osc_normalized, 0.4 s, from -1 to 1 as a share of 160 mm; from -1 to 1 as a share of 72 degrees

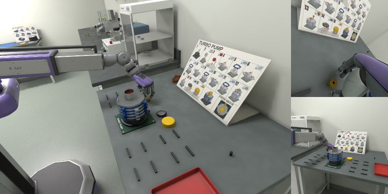R 738 -307 51, -1 1 -100, 49 -87 -1, 33, tips 15 23 122, 24 72 123, 6 72 123, -8 31 78, -18 33 71. Base. Camera 359 -954 516, 41 73 -54, 83 -55 -11

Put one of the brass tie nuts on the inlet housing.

[-0.005, -0.005, -0.061, -0.002, -0.004, 0.000, 0.30, 0.003, 0.008, 0.000, 0.000, -0.007, 0.000, 0.000, -0.010, -0.002, 0.000, 0.000, 0.000, 0.000, 0.000, 0.000, 0.000, 0.000, 0.000]
